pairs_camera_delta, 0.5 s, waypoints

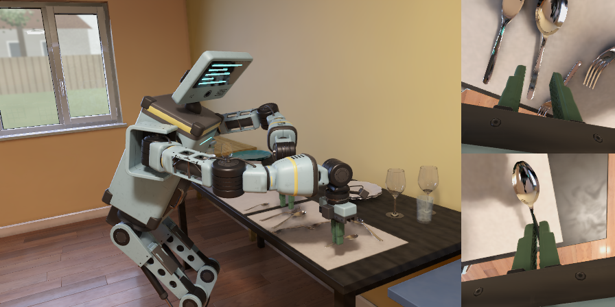R 320 256 1098, 8 97 21, 41 16 -90, 5. L 215 194 1404, 6 98 20, 62 12 -77, 32. Base. Camera 566, -7 -98 -21

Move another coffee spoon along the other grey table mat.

R: position x=+4 y=+44 z=+8 rotation rx=-0.2 ry=+0.1 rz=-0.3 grip=-5 | L: position x=-5 y=+47 z=+1 rotation rx=+0.1 ry=+0.1 rz=-0.7 | base forward=+0 left=+0 turn_left=+0.0
